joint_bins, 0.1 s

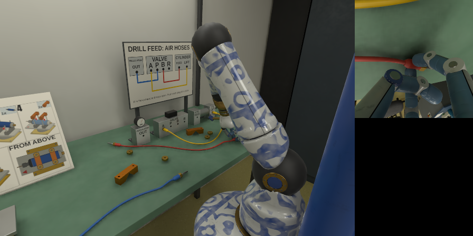R joints -17 32 -60 118 9 36 65, 363 -299 863, -12 -38 -92, -29 -87 40, 18, tips 0 28 102, 11 0 142, -11 1 142. Torso joints 442. Base. Camera -73 411 1277, 72 -59 -36, -64 -77 -1

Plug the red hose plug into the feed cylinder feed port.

122 118 120 128 120 131 124 28 128 128 128 128 128 128 128 128 128 128 128 128 128
